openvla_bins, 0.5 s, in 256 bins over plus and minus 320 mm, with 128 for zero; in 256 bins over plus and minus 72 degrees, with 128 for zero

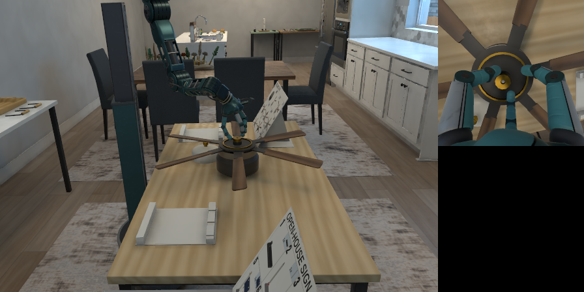R 91 -58 1574, 32 92 21, -66 38 -65, 56, tips 0 -30 152, 26 15 153, -42 24 156. Base. Camera 723, -3 -93 -37

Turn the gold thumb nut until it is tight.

125 130 136 129 67 131 77 128 128 128 128 128 128 134 124 127 128 128 128
